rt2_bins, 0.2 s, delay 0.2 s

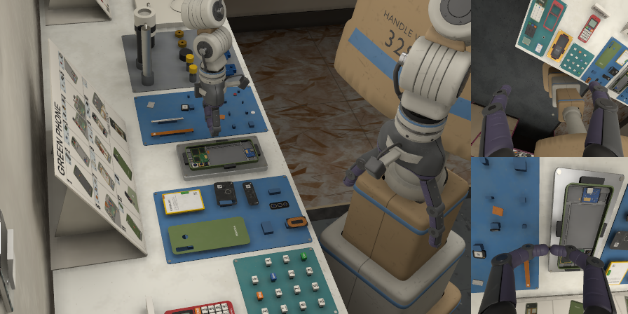R 176 -449 39, 5 8 -100, 49 87 10, 1, tips 0 -9 130, 0 8 131. L 386 136 417, 0 0 -100, 0 -100 0, 126, tips 0 75 146, 0 -74 147. Base. Camera 1002 404 1096, -53 -49 -69, -72 69 6

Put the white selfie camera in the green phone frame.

0 148 135 125 131 127 128 255 128 128 128 128 128 128 128 128 128 128 128 128 0 128 128 128 128 128 128 128 128 128
